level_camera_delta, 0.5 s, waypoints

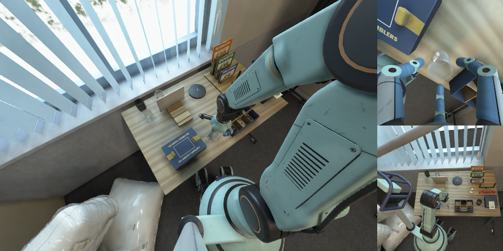R 142 607 243, 0 100 -2, 74 1 67, 73, tips 0 -44 147, 39 22 147, -39 22 146. Base. Camera 690, 0 91 42, 100 0 0

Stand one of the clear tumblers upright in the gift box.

R500508500501500500484t500510500i493496500m507496500 B500500500
